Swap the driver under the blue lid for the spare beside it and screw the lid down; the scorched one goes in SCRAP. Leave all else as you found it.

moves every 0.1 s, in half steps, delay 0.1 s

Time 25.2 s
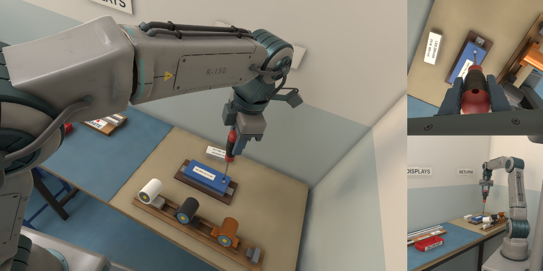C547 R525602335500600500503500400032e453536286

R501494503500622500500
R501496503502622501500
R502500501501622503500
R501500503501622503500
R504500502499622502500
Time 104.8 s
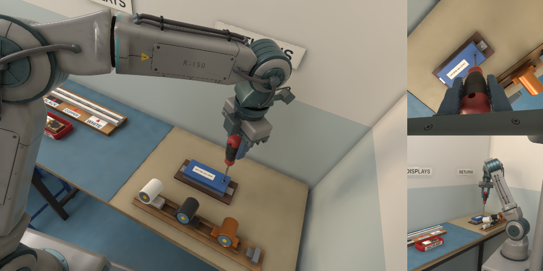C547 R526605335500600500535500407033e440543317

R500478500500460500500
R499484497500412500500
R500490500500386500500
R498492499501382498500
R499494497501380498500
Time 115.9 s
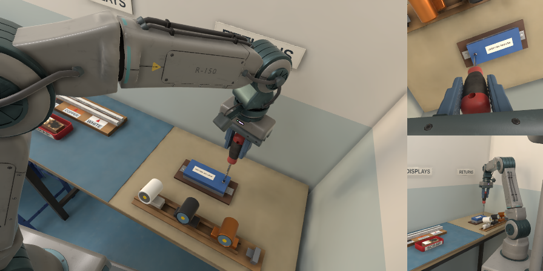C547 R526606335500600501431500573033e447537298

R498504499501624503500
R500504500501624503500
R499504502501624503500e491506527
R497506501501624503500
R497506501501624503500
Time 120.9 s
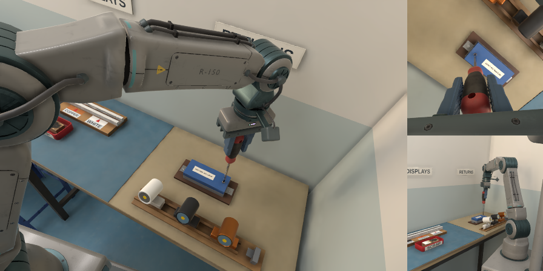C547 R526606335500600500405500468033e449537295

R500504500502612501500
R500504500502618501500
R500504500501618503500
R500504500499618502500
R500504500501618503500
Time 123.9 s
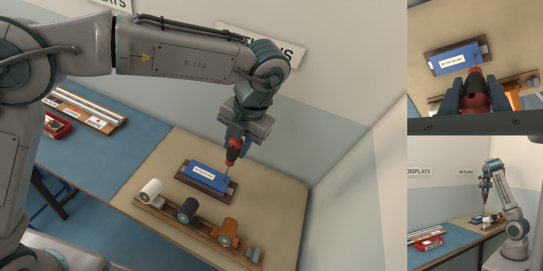C547 R526606335500600499579500438033e441542314

R499502502502506501507
R496488503502504501500
R491470505502500501500
R472460516502484501500
R451462528500466500500
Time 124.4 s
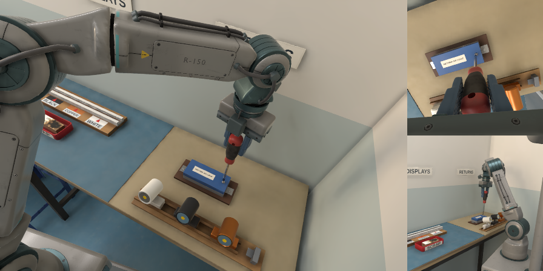C547 R525603336500600500579500438033e440541314

R431476547497448501500
R416476555495438502500
R407476560495432502500
R407476560497430501500
R411480555499426502500
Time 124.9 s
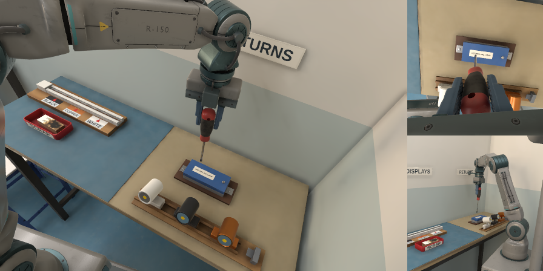C547 R504595350500600497600500490033e428535306

R416484546500424500500
R425492537502424501500
R431496529505424503500
R439500521507424503500
R443502517508424506500
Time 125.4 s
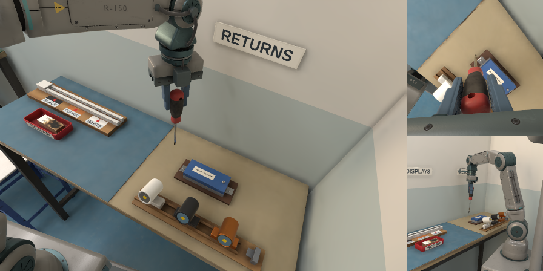C547 R485593359500600500584500555033e422531297

R446506512508424506500
R448510506507426508500
R451512501506426510500
R454512498506424512500
R458514495503424512500
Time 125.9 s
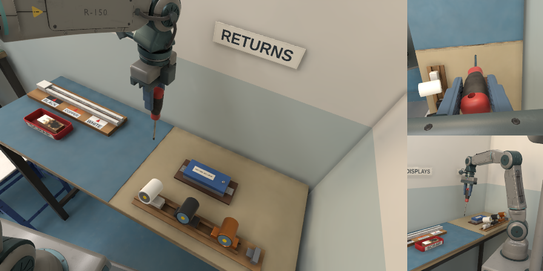C547 R473596361492600504538500593033e421529291

R459516489500424513500
R462516486500424513500
R463518484499424515500
R464518483496426513500
R465520481493426514500
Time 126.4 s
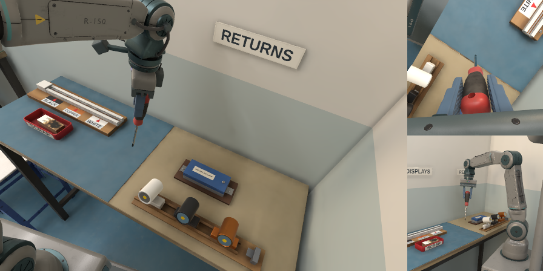C547 R462600357479597492466500594033e421529292

R468518480491424514500
R470518479489424513500
R470518479489426510500
R470520479489426510500
R472520480488424507500
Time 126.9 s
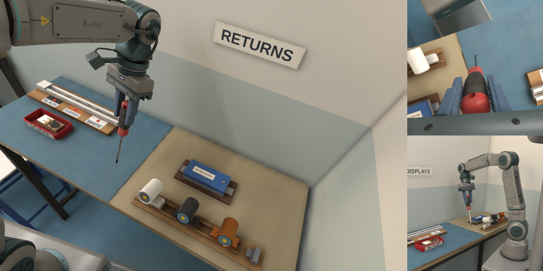C547 R454605352481593470415500553033e421530296

R472518480487424505500
R474518481485426504500
R476518482484426501500
R477518482485426499500
R477516484486426498500
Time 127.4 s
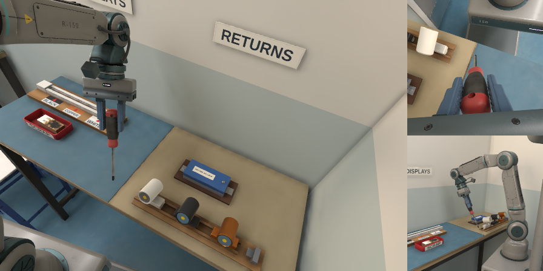C547 R447610347506588452401500489033e417530296

R477516484485426495500
R479518488486426493500
R478518490486426491500
R478518490487426489500
R479518492490430489500
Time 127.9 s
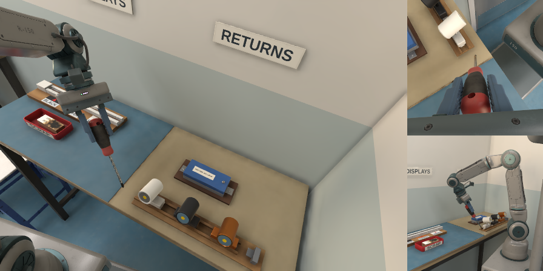C547 R443614344538581456424500435033e414529291

R480522495492438489500
R486536498495458493500
R486552502497478496500
R477560511500492500500
R461560521
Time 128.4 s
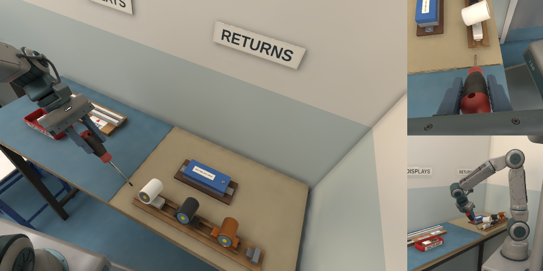C547 R437625344559576471456500410034e411529290

R450562525e472516562
R450564525
R456566523500500500507
R463566518500500500507
R473558514
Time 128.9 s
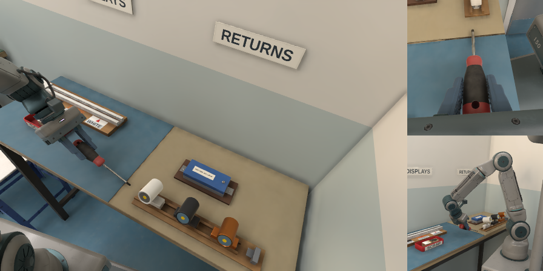C547 R426641349559575471456500410032e404534306

R482546509501500503500
R488538506
R491534505
R495522502
hold
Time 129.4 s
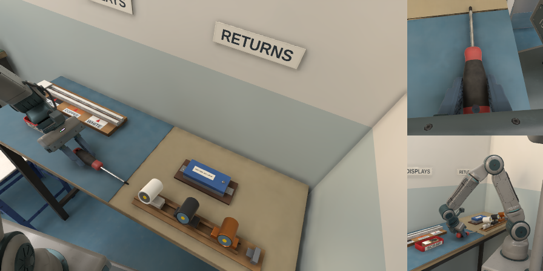C547 R423651351559576471456500410032e401538314

R500500500
hold
R500500500500500500510
R500500500502500501506
hold
hold
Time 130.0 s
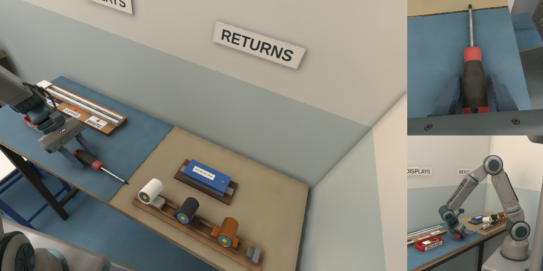C547 R423651351559576471456500410038e401538313

hold
hold
R499472497
R497442496500500500532
R494416490
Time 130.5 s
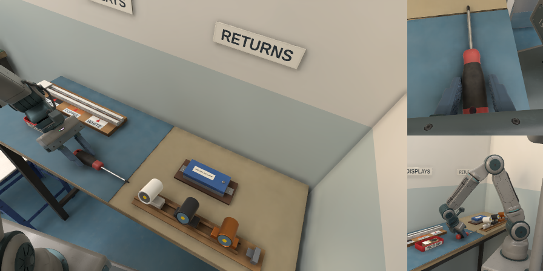C547 R422646351558576472456500410056e402535309

R487410485
R485406481
R483410481
R486422482
R487436485
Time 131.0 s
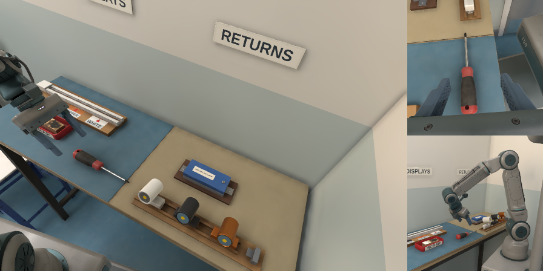C547 R419623346558576472456501410070e407529293

R493462492
hold
hold
hold
hold
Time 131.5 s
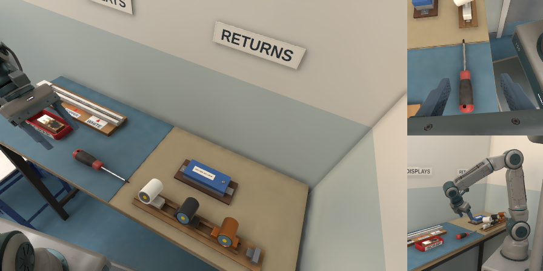C547 R418618345558576472456500410070e407529290

hold
R502500501
hold
hold
hold
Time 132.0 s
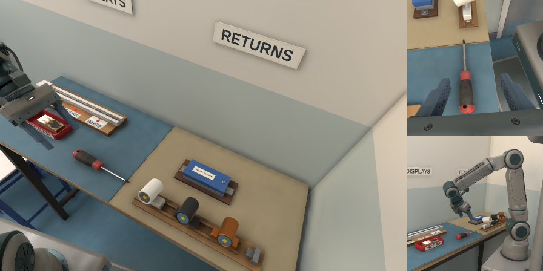C547 R418618346558576472456500410070e407529290

hold
hold
hold
hold
hold
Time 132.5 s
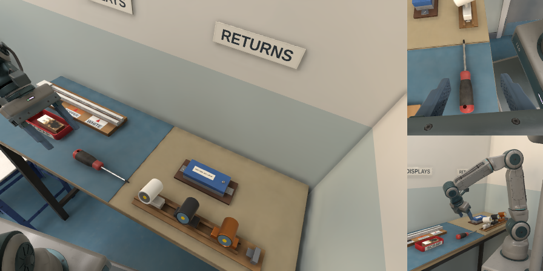C547 R418618346558576472456500410070e407529290

done
